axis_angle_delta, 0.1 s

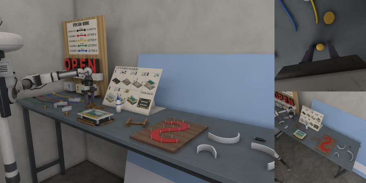R 806 -111 15, 0 0 -100, 98 -20 0, 44. Base. Camera -462 -1050 406, 90 39 -21, 40 -92 -2

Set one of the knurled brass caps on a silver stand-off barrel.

position: 0.0 0.0 0.0; gripper: 0.6
base: 0.0 0.0 0.0
